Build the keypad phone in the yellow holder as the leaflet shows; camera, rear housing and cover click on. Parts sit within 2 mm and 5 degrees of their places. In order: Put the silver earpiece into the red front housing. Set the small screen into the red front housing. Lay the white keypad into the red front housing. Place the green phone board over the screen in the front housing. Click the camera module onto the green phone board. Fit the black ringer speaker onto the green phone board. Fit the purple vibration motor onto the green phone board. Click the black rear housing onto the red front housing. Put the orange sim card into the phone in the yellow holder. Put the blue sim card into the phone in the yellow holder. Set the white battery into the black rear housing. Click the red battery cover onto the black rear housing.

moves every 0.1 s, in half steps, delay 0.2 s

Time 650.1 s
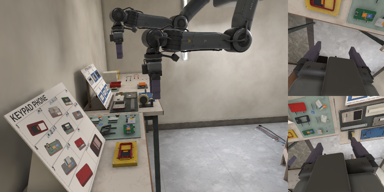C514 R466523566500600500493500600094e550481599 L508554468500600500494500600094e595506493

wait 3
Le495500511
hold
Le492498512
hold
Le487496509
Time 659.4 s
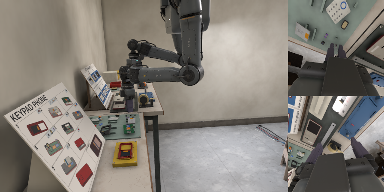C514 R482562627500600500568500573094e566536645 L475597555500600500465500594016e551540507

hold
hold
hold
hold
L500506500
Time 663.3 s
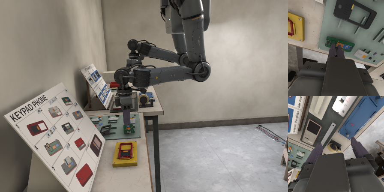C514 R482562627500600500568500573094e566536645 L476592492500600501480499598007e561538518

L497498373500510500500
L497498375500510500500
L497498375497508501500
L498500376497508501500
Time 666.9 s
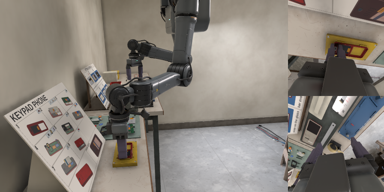C514 R482562627500600500568500573094e566536645 L476598431501600500496500600013e536539495

L500490500
L499482502
L499478513500494500500
L502478529500486500533
L502484556500474500500
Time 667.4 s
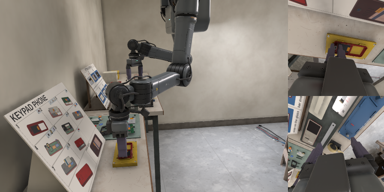C514 R482562626500600500568500573094e566536645 L476596431501600500496500600013e535539496

L503490583500462500500
L504496605500452500500
L505498617500446500500
L503500621500442500500
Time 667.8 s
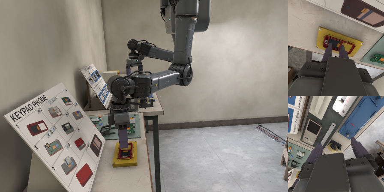C514 R482562626500600500568500573094e566536645 L476592443500600500477500597033e539540505

L503500621499442502500e567494536
L503500621501442503500e565492522
L503500621502442501500e562490505
L503500621504444500500e553490496
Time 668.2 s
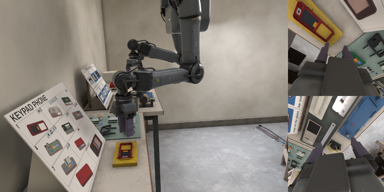C514 R482562627500600500568500573094e566536645 L477592469500600499439501579046e554540515

L502500623508444502500
L502500624509442500500
L502502623509442500500
L502506609509448500500
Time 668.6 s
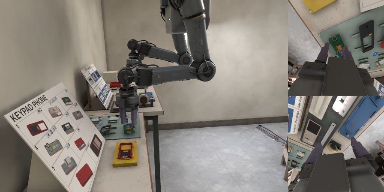C514 R482562626500600500568500573094e566536645 L478592496499600502411498546046e567537515

L503512594507456499500
L501518569505470498500
L500522542504482500500
L500518520503492499500
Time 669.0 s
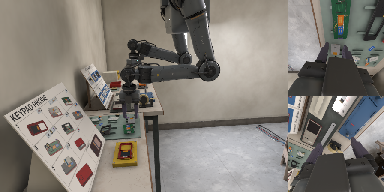C514 R482562627500600500568500573094e566536645 L479593521498600507400498508046e570537510

L499510506
hold
hold
hold
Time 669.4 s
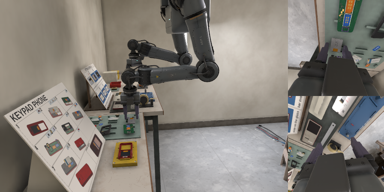C514 R482562627500600500568500573094e566536645 L479597526499600509400499500046e569537510

L500506500
L500510500
L500512500
L500510500
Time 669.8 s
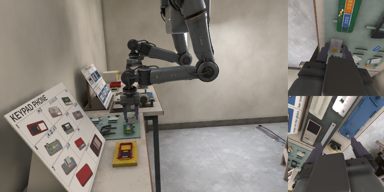C514 R482562627500600500568500573094e566536645 L479597526498600509400498500046e569537510

L500508500
L500506500
hold
hold
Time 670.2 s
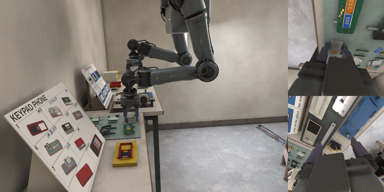C514 R482562627500600500568500573094e566536645 L479599526498600509400498500046e569537511

hold
L500500500500500500489
hold
hold
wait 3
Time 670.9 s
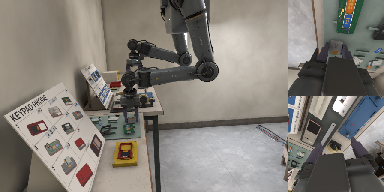C514 R482562627500600500568500573094e566536645 L479600526498600509400498500038e569537511

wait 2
L500492500
L500484500
L500476500
L501470498
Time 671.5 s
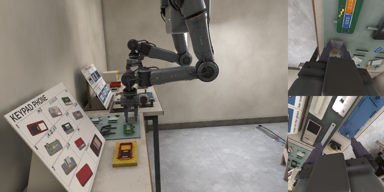C514 R482562627500600500568500573094e566536645 L479599526498600509400498500037e569537511

L499470488
L499472473498498499500
L500480449496498500500
L501488423
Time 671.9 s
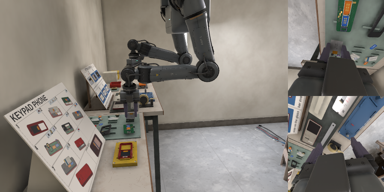C514 R482562627500600500568500573094e566536645 L479592525498600509400498500037e570537510

L501496403495500497500
L499500394493498497500
L497502388492498498500
L498502386492500498500
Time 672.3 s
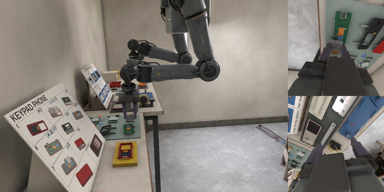C514 R482562627500600500568500573094e566536645 L479590507499600505400499499037e570537511

L499502389492500498500
L498502386491498500500
L499502385487498500500
L499502385483498499500
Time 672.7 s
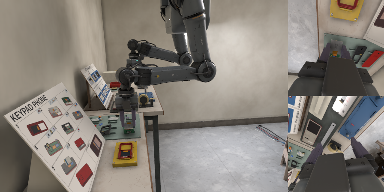C514 R482562627500600500568500573094e566536645 L478591482500600500400500498037e565538511

L499502385480498500500
L496500386482498500500
L499504398483498499500
L499510413485500500500
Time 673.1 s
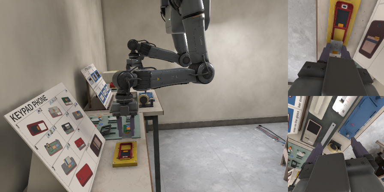C514 R482562626500600500568500573094e566536645 L478591457500599488400500497037e561539503

L500514438488500501500
L500516462
L499512484
L500508496498500499500
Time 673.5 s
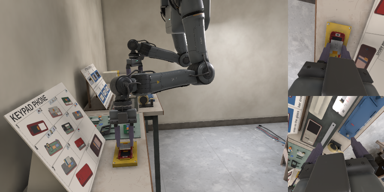C514 R482562626500600500568500573094e566536645 L478593440500598478400500496037e558538494

hold
hold
hold
L499504502
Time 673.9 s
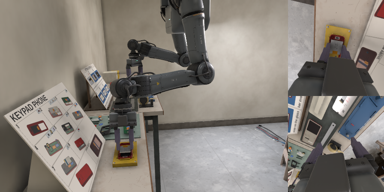C514 R482562626500600500568500573094e566536645 L478595439501597478400500496037e558538492

L499508502
L500508500
L500508500499500502500
L500506500
hold
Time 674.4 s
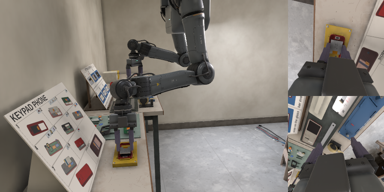C514 R482562627500600500568500573094e566536645 L478596439501597478400500496037e558538492

L500502500
hold
hold
hold
hold
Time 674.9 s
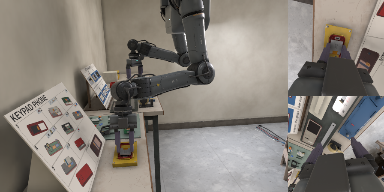C514 R482562627500600500568500573094e566536645 L478597439500597477400499496037e558538493

L500498500
hold
hold
hold
hold
L500500500500500500506
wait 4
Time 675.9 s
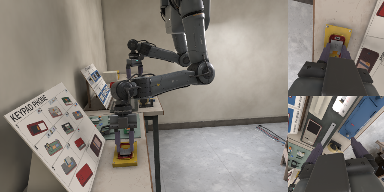C514 R482562627500600500568500573094e566536645 L478597439500597477400499496037e558538493

hold
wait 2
L500490500
L499482502
L497478512503502499500
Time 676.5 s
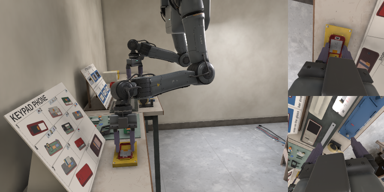C514 R482562627500600500568500573094e566536645 L478597439500597477400499496043e558538493

L494480528505504498514
L486484558509506500500
L482492582513508500500
L476498604516512499500
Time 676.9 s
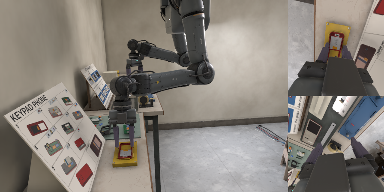C514 R482562626500600500568500573094e566536645 L477593442500598479400500498043e558538494

L473500615519514498500e484506552
L473500620521514499500e482504558
L470500621520514500500
L471500619513514500500
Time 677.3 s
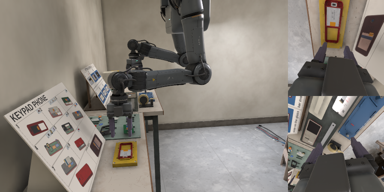C514 R482562626500600500568500573094e566536645 L472592463500600490400501506057e556540502

L472500617504514500500
L474502613500512500500
L474502613500512500500
L473500615502514501500
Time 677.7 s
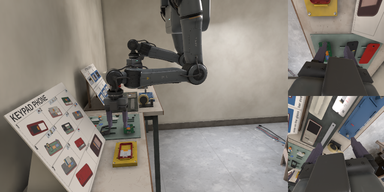C514 R482562627500600500568500573094e566536645 L466591490500600500401500517057e555540508

L470500616502514501500
L470502616500514500500
L472502613500514500500
L476506604502512501500
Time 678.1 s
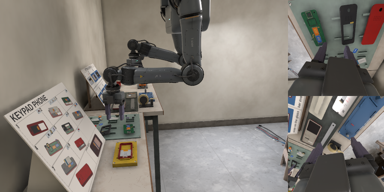C514 R482562627500600500568500573094e566536645 L460592515500600500404500527057e550540506

L478512589503510499500
L485520561503508499500
L489522537502504501500
L499518517
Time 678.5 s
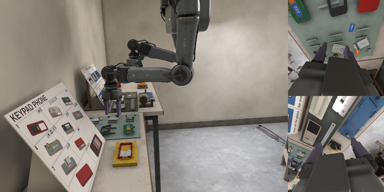C514 R482562627500600500568500573094e566536645 L454593537500600500407500536057e540540508

L500510504
L500504500
L500502500500502500500
hold
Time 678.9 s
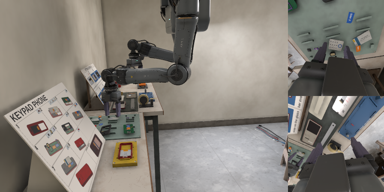C514 R482562627500600500568500573094e566536645 L453597542500600500407500537057e538539510

hold
hold
L499506497
L499512497
L501516498
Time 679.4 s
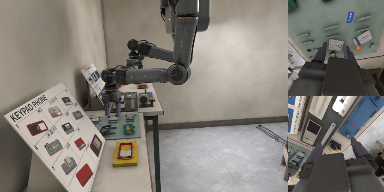C514 R482562627500600500568500573094e566536645 L453597543500600500407500538057e538539510

L500516500
L500512500
L500508500
hold
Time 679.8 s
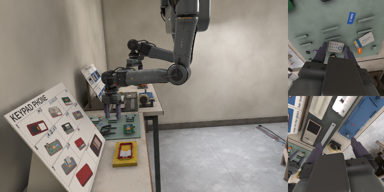C514 R482562627500600500568500573094e566536645 L453600542500600500407500538057e538539510

hold
hold
L500500500500500500489
hold
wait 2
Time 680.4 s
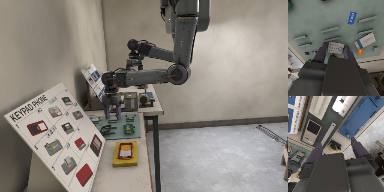C514 R482562627500600500568500573094e566536645 L453602542500600500407500538057e538539510

hold
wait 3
L500492500
L500484500
L500476500
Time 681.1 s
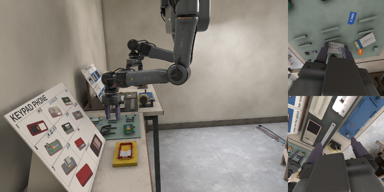C514 R482562627500600500568500573094e566536645 L453602542500600500407500538048e538539510

L501470498500498500500
L503468488500492500500
L506472472500482500500
L515480445500466500500
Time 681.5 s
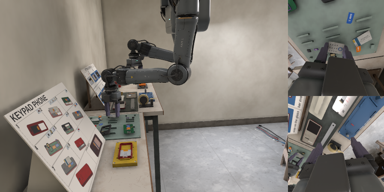C514 R482562627500600500568500573094e566536645 L453596542500600500407500537048e538540510

L522488420500450500500
L528494398500438500500
L531498386500430500500
L533500383500426500500e544500490
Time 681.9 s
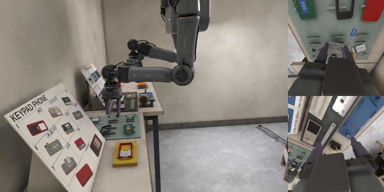C514 R482562627500600500568500573094e566536645 L456592531499600500401499514048e544540506

L533500383498424499500e537498495
L531500382498426499500e529498496
L531500382500426500500e517498497
L532502385500426500500e510500498
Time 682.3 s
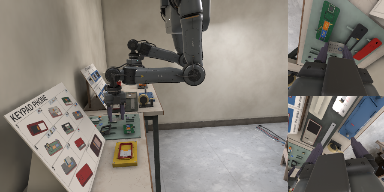C514 R482562627500600500568500573094e566536645 L463591505500600500409500459048e554540504

L532502385498426499500e502500496
L531500382498426499500
L528500383500428500500
L527506395500434500500
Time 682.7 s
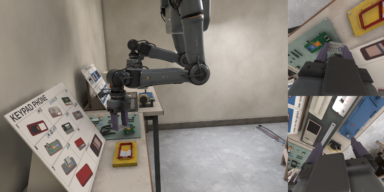C514 R482562627500600500568500573094e566536645 L470592480500600500445500416048e556540504

L524510412498442499500
L516514437498460499500
L508518460498476499500
L503516484
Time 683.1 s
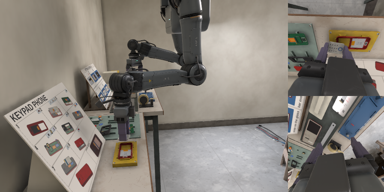C514 R482562627500600500568500573094e566536645 L476593457499600501493500400048e552540503

L502508496500498500500
hold
hold
hold
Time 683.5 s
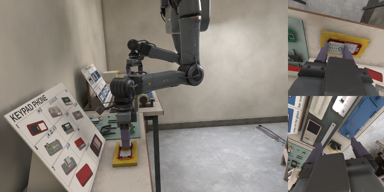C514 R482562627500600500568500573094e566536645 L478596451500600500504500400048e549540503

L498504499
L497508501
L499508502
L502508501
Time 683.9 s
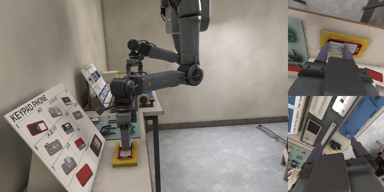C514 R482562627500600500568500573094e566536645 L478596451500600500504500400048e549540503

L500506500
L500504500
hold
hold
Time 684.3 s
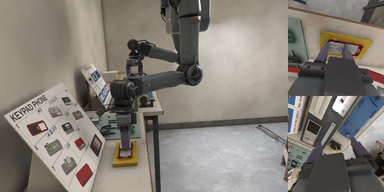C514 R482562627500600500568500573094e566536645 L477598451500600500504500400048e548540504

hold
hold
hold
L500500500500500500506
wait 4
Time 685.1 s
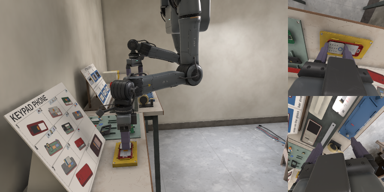C514 R482562627500600500568500573094e566536645 L478598451500600500504500400048e548540504

hold
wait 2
L500490500
L499482502
L499478506500508500500
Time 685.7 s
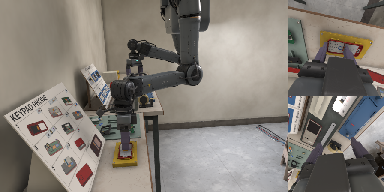C514 R482562627500600500568500573094e566536645 L478598452500600500504500400054e548540504

L500478518500520500479
L499484535500536500500
L500490551500552500500
L498494565500566500500
